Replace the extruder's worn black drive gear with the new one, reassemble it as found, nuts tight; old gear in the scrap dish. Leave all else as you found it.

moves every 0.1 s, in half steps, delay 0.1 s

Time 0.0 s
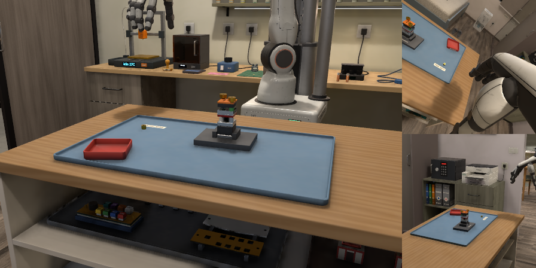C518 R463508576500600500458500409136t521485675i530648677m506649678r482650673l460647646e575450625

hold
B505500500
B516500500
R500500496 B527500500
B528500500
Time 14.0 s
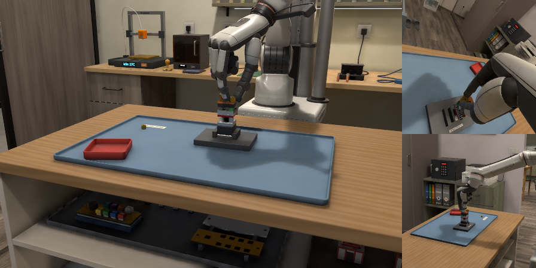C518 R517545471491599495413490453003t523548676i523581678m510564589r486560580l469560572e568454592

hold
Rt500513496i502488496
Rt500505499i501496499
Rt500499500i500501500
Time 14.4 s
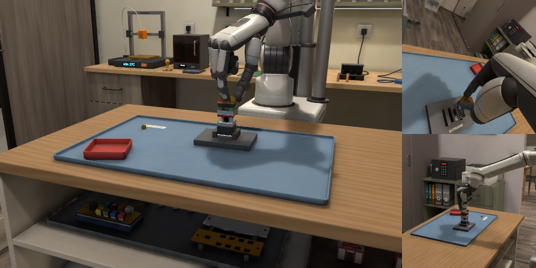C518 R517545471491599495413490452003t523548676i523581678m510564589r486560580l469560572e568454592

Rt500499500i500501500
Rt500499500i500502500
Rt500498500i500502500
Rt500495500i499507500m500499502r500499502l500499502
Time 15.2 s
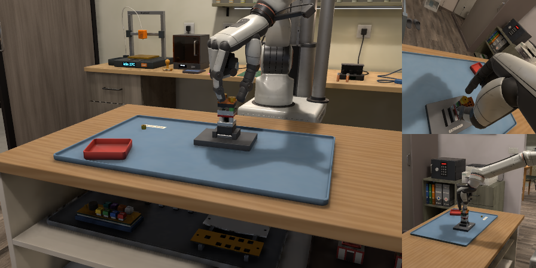C518 R517545471491599495413490452023t522535677i522595678m509563594r486557584l468558575e568454592

Rm500498505r500500503l500501504
Rm500499504r500500503l500500503
Rm500501503r500500503
Rm500501502r500500503
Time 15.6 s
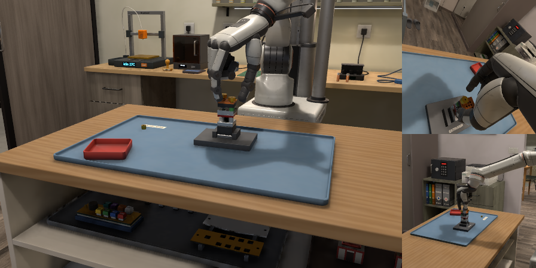C518 R517545471491599495413490452026t522533677i522600678m509560602r486557590l469557582e568454592

Rm500501502r500500503l501499501
Rm500501502
Rm500501502
R501494506502500496500
R501490508503500494500
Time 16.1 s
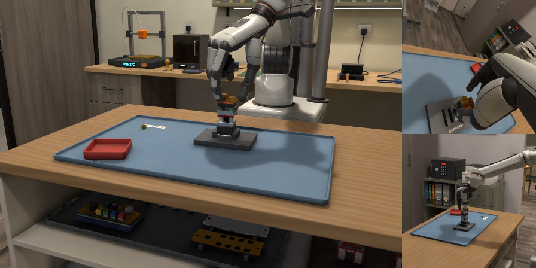C518 R517545471491599495413490452027t522533677i522600678m509561605r486557594l470555585e568454592

R500490514505500491500
R500494520507500489500
R502496522505500491500
R506498521503500494500
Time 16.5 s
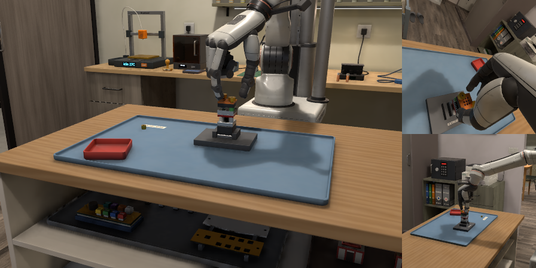C518 R518544474497600499413497452027t522533677i522600678m509561605r486557594l470555585e567454593

R508500517
R507502513
hold
hold
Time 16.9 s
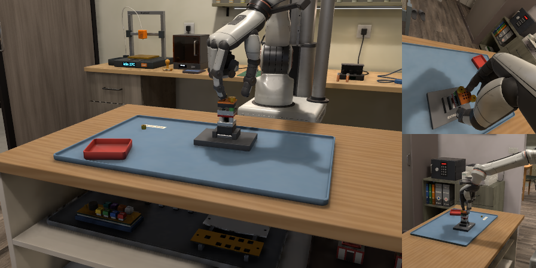C518 R519544478500600500412500452027t522533677i522600678m509561605r486557594l470555585e568453596

R500498502
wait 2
R500500502
R500504502
R500506502
R500498502
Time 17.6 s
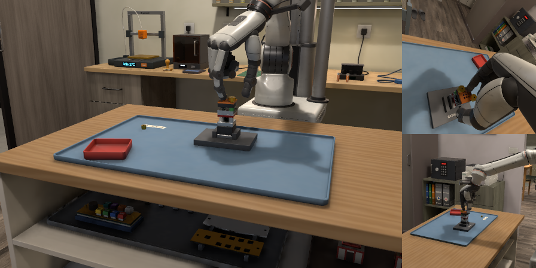C518 R520545478500600500412500452027t522533677i522600678m509561605r486557594l470555585e568453596

hold
hold
hold
hold
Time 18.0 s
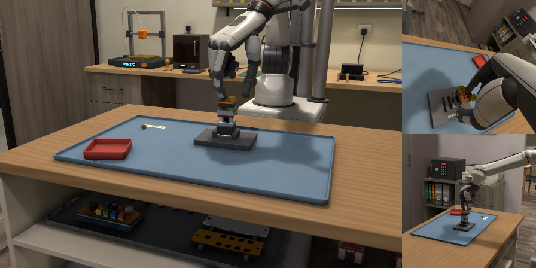C518 R520545478500600500412500452027t522533677i522600678m509561605r486557594l470555585e568453596

hold
R500498504
R505496510
R509492513
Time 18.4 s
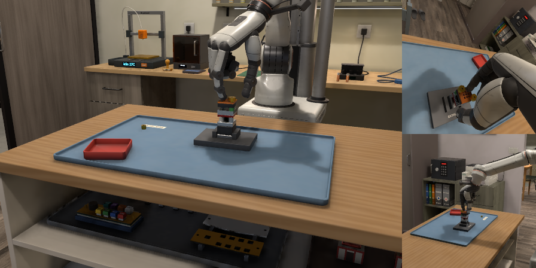C518 R520545478500600500412500452027t522533677i522600678m509561605r486557594l470555585e568453596

R508494497
R504498479
R503502472
R503498475
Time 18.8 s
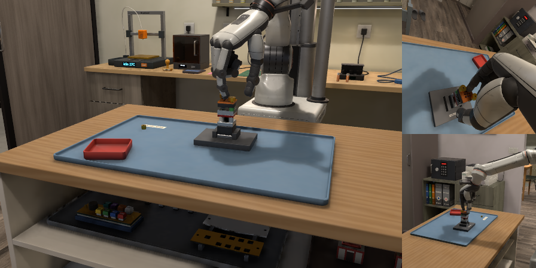C518 R521544477500600500412500452027t522533677i522600678m509561605r486557594l470555585e568453595

R510500483
R517500488
R521498492i500497500
R524500497i500495500
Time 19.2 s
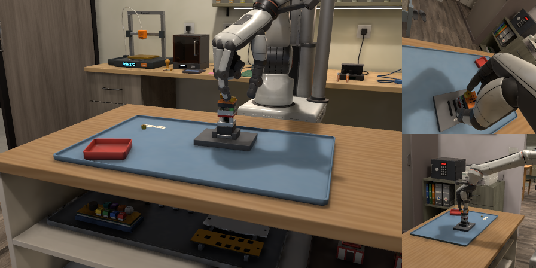C518 R523544472500600500412500452028t522533677i521603678m509562606r486557594l470555585e568454591

R523500508
R522500516i500494499
R515500525i500494499
R505502530i500496499
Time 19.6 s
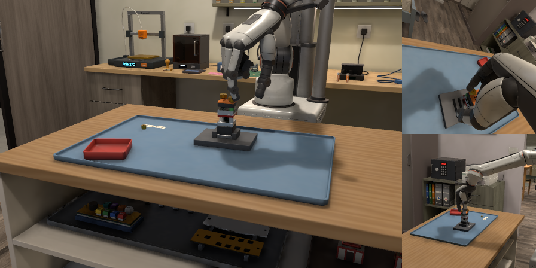C518 R528544472499600500413500451027t522533677i522601678m509562606r486557594l470555585e569454592

R495500531
R487500528i499501500
R480496520i499502501
R477498513i499504501
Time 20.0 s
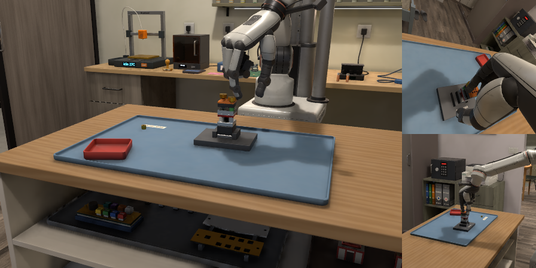C518 R528544478500600500413500452025t522533677i522596677m509561606r486557594l470555585e569453597

R476498503
R477498492i499505500
R482498484
R488500481
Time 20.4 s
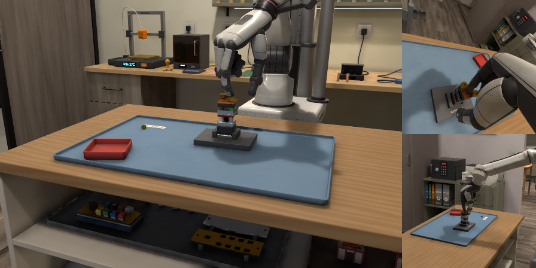C518 R524544479500600500412500452026t522533677i521597678m509562606r486557594l470555585e568453597

R496500478498500500500i500503501
R504500479
R510498483i501500500
R515498486i501498500
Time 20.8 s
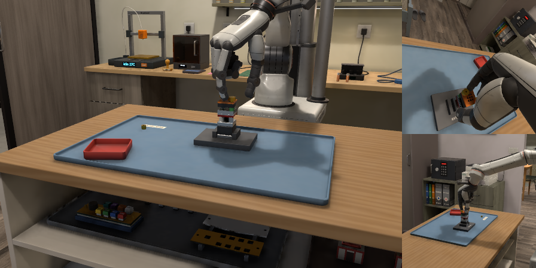C518 R521544474500600500412500452028t522533677i520603679m509562606r486557594l470555585e567454593

R521498492i501497499
R524498499i501496499
R523498508i500494499
R520498516
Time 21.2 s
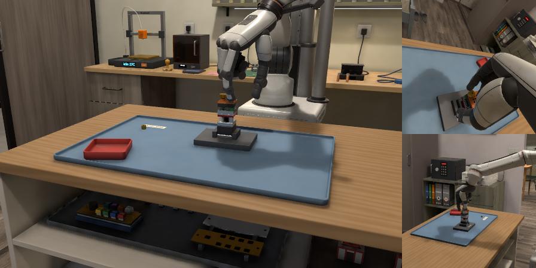C518 R526544471500600500412500452029t522533677i522604678m509562606r486557594l470555585e568454591

R513500523i500494499
R505500530
R495500531i499498500
R487500528
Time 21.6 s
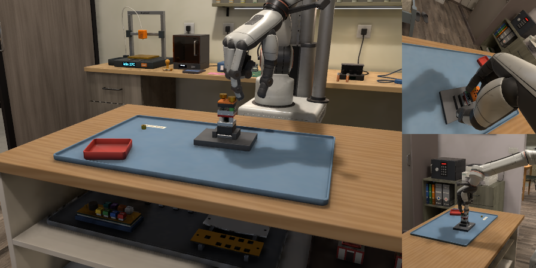C518 R529544474500600499413499451026t522533677i523598677m509562606r486557594l470555585e569453595

R480498520i499502501
R477498513i499504501
R476498503
R475498493i499505500
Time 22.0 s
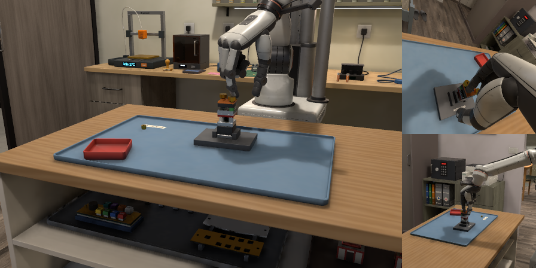C518 R526544479500600500413500452025t522533677i522596678m509562606r486557594l470555585e569452598

R480498484i499505500
R486498479i499505500
R489498473i500504501
R491500473
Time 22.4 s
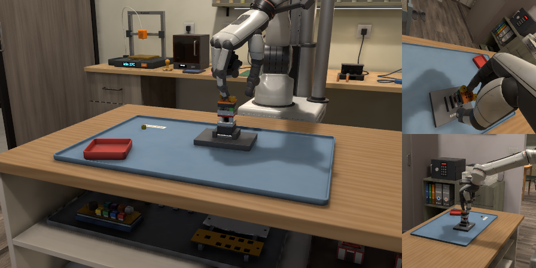C518 R521544476500600500412500452027t522533677i521601678m509562606r486557594l470555585e568453595

R492500485i500499500
Ri500497499
hold
R500498502
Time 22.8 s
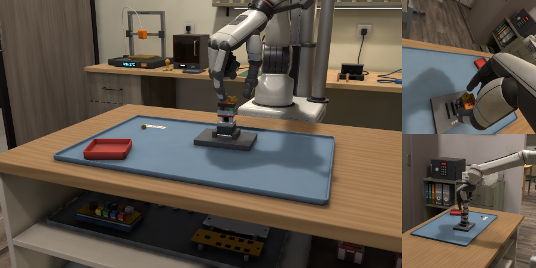C518 R520544472500600500412500452028t522533677i521602678m509562606r486557594l470555585e567454591

R502498502
R516498500
R528498499
R530498499
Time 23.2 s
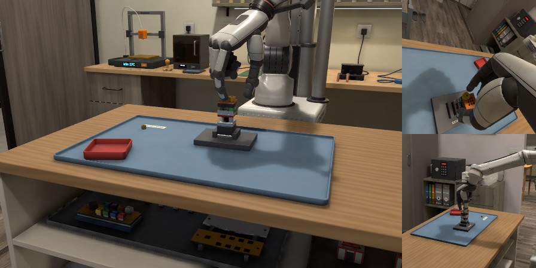C518 R521544472500600500412500452027t522533677i521601678m509562606r486557594l470555585e567454592

R526498501i500498500
R523500508i501495500
R522500516i501494500
R514500523i500493500
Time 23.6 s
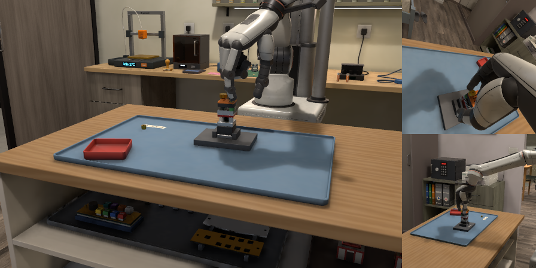C518 R527544471499600499413499451029t522533677i521605678m509562606r486557594l470555585e568454592

R505502530i499495499
R495502531
R487500528
R480496518i499502500
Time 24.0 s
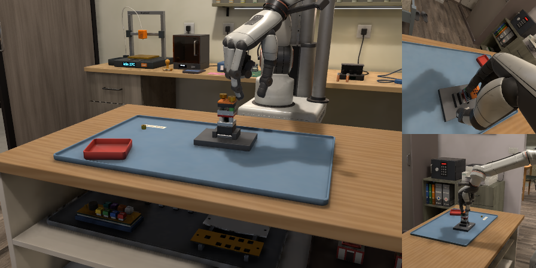C518 R529544476500600499413499451025t522533677i522597678m509562606r486557594l470555585e569453597

R477498513i500503501
R476498503i499505501
R475498493i499505501
R480498484i499505501
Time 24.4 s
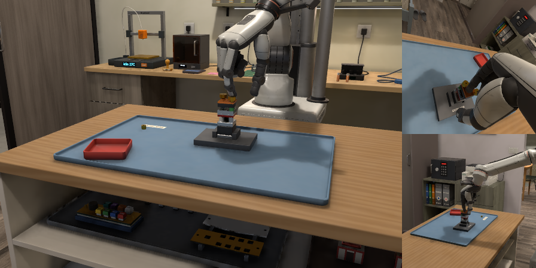C518 R524544479500600500412500452025t522533677i522597678m509562606r486557594l470555585e569452598

R488500481i500505501
R498500478
R504500477i501501500
R510498481
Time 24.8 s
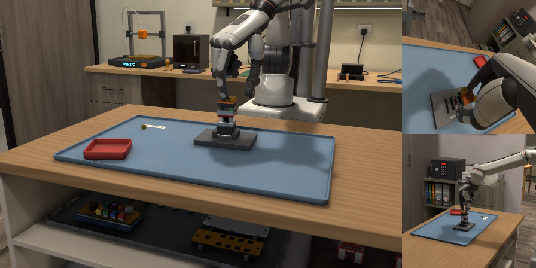C518 R521544475500600500412500452028t522533677i521603679m509562606r486557594l470555585e568453594

R517498486i500498499
R521498494i500497499
R522498500i500496499
R523498508i500494499
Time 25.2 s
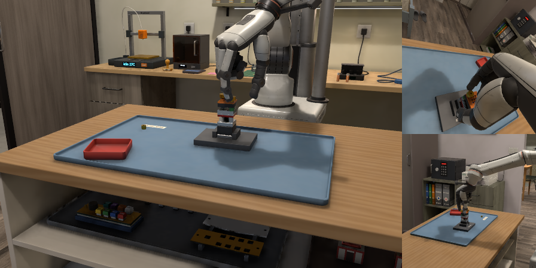C518 R524544471500600500412500452029t522533677i521605678m509562606r486557594l470555585e568454591

R522498516i500493499
R515500525i500493499
R505500530i500495499
R493500529i499498500
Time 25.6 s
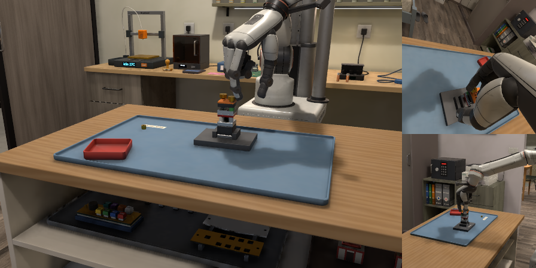C518 R529544473500600499413499451026t522533677i522599678m509562606r486557594l470555585e569453594

R487500526i499500500
R482498520i499502501
R477500514i499503501
R474498503i499505501
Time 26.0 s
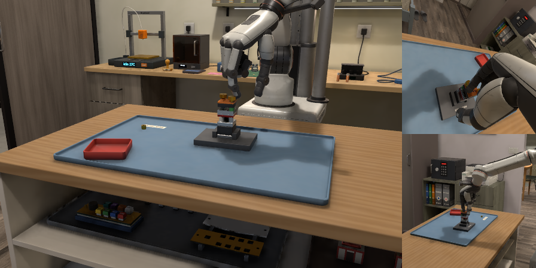C518 R527544478500600499413500452025t522533677i522596677m509561606r486557594l470555585e569452598

R475498493i499505501
R482498484i500505501
R488498479i500505500
R489498473
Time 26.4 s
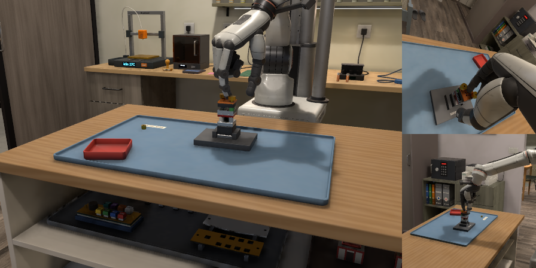C518 R522544478500600500412500452026t522533677i521599678m509562606r486557594l470555585e568453596

R489498473
R492500483i500499500
Ri500498500
hold
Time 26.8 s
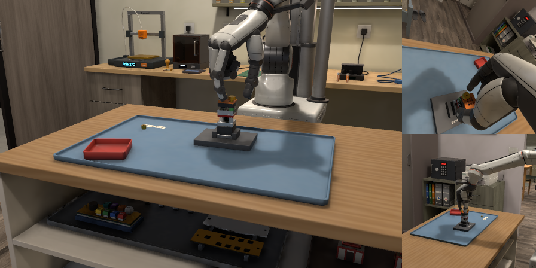C518 R520544472500600500412500452028t522533677i521603678m509562606r486557594l470555585e567454591

Ri500498500
R502498502
R516498500
R528496499
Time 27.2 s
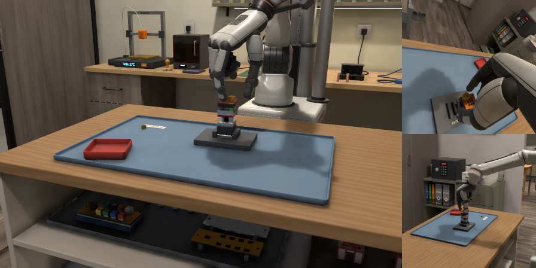C518 R520544472500600500412500452027t522533677i521601678m509561606r486557594l470555585e567454591

R528496499
R526498501
R523500510i500495499
R522500516i500494499
